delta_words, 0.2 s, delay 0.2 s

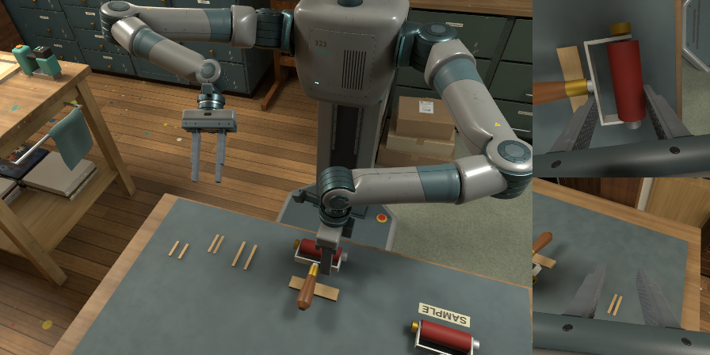R -194 681 666, -8 57 -82, -100 0 10, 46. L 96 859 539, -2 100 0, 35 1 94, 63. Camera 915, -5 72 69, 100 7 0

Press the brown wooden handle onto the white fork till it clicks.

R right 0 tipaway 0 L right 5 down 28 near 5 tipright 1 close 39
